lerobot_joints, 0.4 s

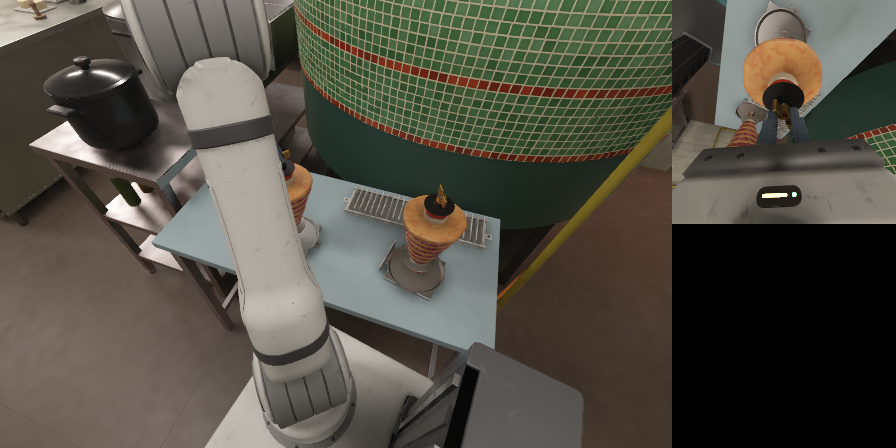R joints 41 20 104 -25 61 111, 375 -381 1108, -28 -24 -93, 66 -75 0, 18. Torso joints 560. Base. Head -61 50. Camera -39 83 1587, 31 -56 -77, -88 -48 0
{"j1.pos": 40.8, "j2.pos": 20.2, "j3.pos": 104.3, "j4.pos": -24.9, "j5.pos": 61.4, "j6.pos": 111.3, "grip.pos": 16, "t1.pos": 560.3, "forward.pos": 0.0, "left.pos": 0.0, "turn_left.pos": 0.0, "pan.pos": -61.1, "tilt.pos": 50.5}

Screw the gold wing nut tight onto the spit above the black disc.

{"j1.pos": 42.3, "j2.pos": 24.7, "j3.pos": 97.3, "j4.pos": -19.3, "j5.pos": 71.5, "j6.pos": 131.0, "grip.pos": 8, "t1.pos": 560.4, "forward.pos": 0.0, "left.pos": 0.0, "turn_left.pos": 0.0, "pan.pos": -61.0, "tilt.pos": 50.5}
